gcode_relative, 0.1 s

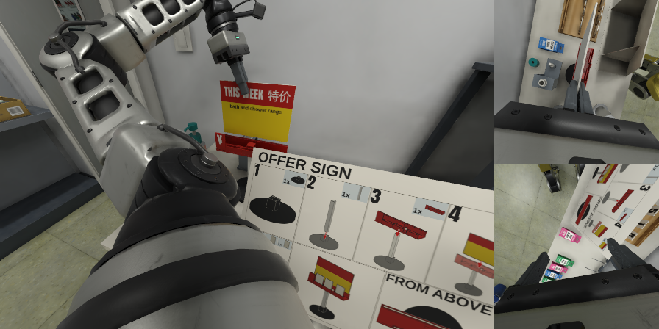R 403 10 355, 0 0 -100, 0 100 0, 110. L 223 535 333, 29 -24 -93, -64 -76 0, 2. Base. Head 71 36. Camera 69 83 433, 27 77 -58, 94 -33 0

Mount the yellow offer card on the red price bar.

T2 G91 G1 X-1.5 Y-0.8 Z-5.4 A0.3 B-0.6 C-0.5 S0.4
